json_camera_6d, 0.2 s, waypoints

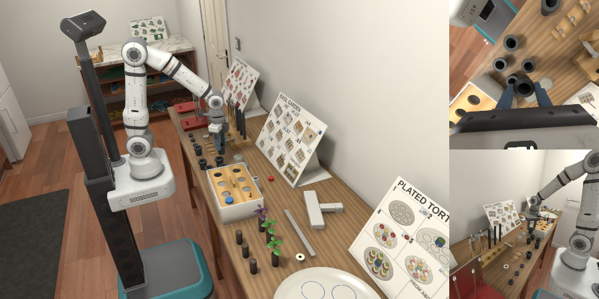R -17 -22 1574, 10 85 52, 42 -51 75, 42. Base. Camera 920, -10 -85 -51
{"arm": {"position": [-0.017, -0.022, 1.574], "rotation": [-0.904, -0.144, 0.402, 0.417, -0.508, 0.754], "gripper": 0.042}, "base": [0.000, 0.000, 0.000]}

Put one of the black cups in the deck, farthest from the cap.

{"arm": {"position": [0.006, -0.009, 1.520], "rotation": [-0.931, -0.107, 0.349, 0.353, -0.509, 0.785], "gripper": 0.032}, "base": [0.000, 0.000, 0.000]}
